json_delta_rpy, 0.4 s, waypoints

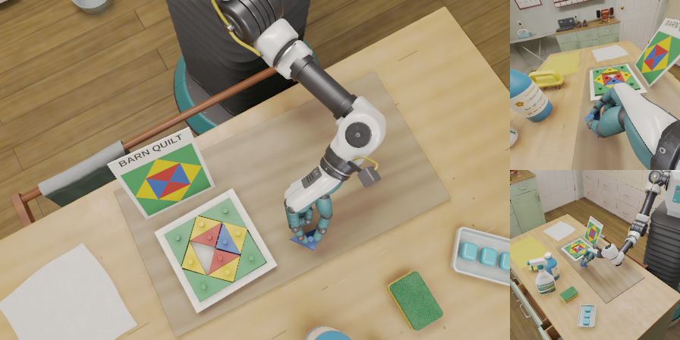R 567 -395 951, 57 -42 -71, -60 -80 0, 2, tips 16 33 124, 16 56 125, 6 43 69, -10 41 61, -22 40 55. Base. Camera 568 -540 1850, -18 18 -97, 72 70 0

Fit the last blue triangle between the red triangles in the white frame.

{"arm": {"position": {"x": -16.5, "y": -23.6, "z": 39.6}, "rotation": {"roll": 0.2, "pitch": 0.0, "yaw": 20.1}, "grip": 0.00, "thumb": {"thumb_x": 0.1, "thumb_y": 3.8, "thumb_z": -1.0}, "index": {"index_x": 1.1, "index_y": -3.4, "index_z": -1.0}, "middle": {"middle_x": -0.1, "middle_y": -0.1, "middle_z": 0.5}, "ring": {"ring_x": -0.1, "ring_y": 0.2, "ring_z": 0.4}, "little": {"little_x": 0.2, "little_y": 0.0, "little_z": 0.0}}}
